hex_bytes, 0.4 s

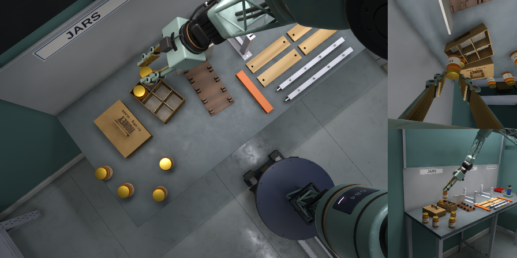R -157 902 290, -65 75 -13, 19 -1 -98, 44. Camera 1104, 0 99 10, 100 0 0

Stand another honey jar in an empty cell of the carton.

7F87CA82281A7FF81CCE8
